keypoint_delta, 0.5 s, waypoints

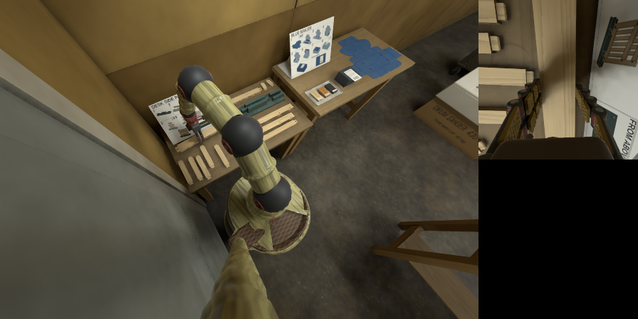R -281 986 593, 0 100 0, -57 0 82, 56. Base. Camera 1040, 1 92 39, 100 -1 0

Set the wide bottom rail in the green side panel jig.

R640460509494500509506500495 B500500500
